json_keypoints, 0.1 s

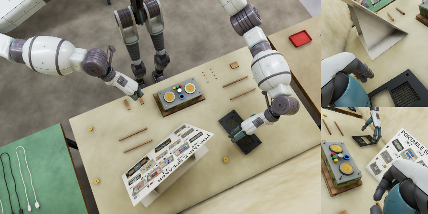R 439 -236 185, -1 0 -100, 82 57 -1, 2, tips 24 42 133, 27 74 135, 9 55 93. L 801 204 63, 0 -1 -100, -18 98 -1, 119, tips 21 14 151, 30 -129 154, 6 -130 154. Base. Camera 861 -262 1185, -29 12 -95, 41 91 -1
{"right": {"points": [440.2, -236.0, 305.3, 430.2, -242.7, 185.4, 448.5, -230.1, 185.2], "thumb": [24.3, 41.8, 133.0], "index": [27.1, 74.4, 135.3], "middle": [8.7, 54.6, 93.0]}, "left": {"points": [801.0, 204.9, 182.5, 788.0, 272.0, 61.9, 813.6, 135.4, 63.2], "thumb": [21.4, 14.1, 151.5], "index": [29.6, -128.8, 153.8], "middle": [5.5, -130.1, 154.4]}, "base": [0.0, 0.0, 0.000]}

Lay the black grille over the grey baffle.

{"right": {"thumb": [24.4, 41.9, 133.0], "index": [27.1, 74.5, 135.4], "middle": [8.0, 54.7, 92.3]}, "left": {"points": [800.2, 205.2, 163.5, 788.7, 272.0, 42.5, 813.1, 135.2, 44.5], "thumb": [21.4, 14.2, 151.4], "index": [29.7, -129.3, 153.6], "middle": [5.5, -130.3, 154.4]}, "base": [0.0, -0.1, 0.000]}
